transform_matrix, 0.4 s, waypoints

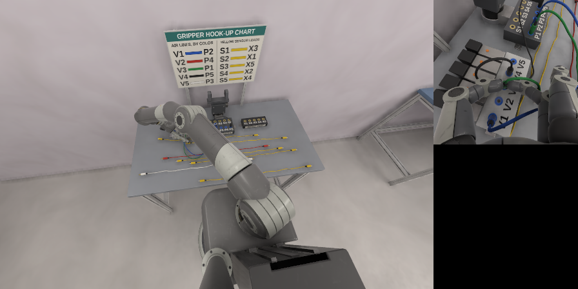R 679 264 913, 18 -66 -73, -95 -30 4, 6, tips 0 -17 157, 30 103 173, 0 13 159, -30 101 173. Base. Camera 7 147 1763, 51 -8 -86, -15 -99 0
matrix: 0.241 -0.954 0.177 0.679 -0.691 -0.297 -0.659 0.264 0.682 0.037 -0.731 0.913; gripper: 0.006; thumb: 0.000 -0.017 0.157; index: 0.030 0.103 0.173; middle: 0.000 0.013 0.159; ring: -0.030 0.101 0.173
base: 0.000 0.000 0.000

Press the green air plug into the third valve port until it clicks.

matrix: 0.241 -0.954 0.177 0.680 -0.691 -0.297 -0.659 0.264 0.682 0.037 -0.731 0.916; gripper: 0.000; thumb: 0.000 -0.001 0.148; index: 0.030 0.108 0.170; middle: 0.000 -0.013 0.142; ring: -0.030 0.095 0.176
